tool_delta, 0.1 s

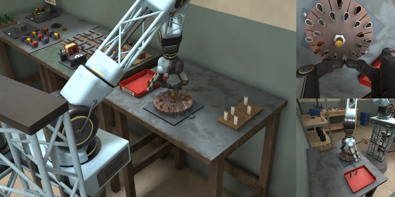R 49 915 1487, 1 99 13, -95 -3 30, 4, tips 0 -17 158, 30 102 174, 0 10 160, -30 106 171. Camera 1814, -4 54 84, 100 7 0

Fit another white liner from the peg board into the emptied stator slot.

R498498500502506500496t500508495i500506496m500486492r500502498
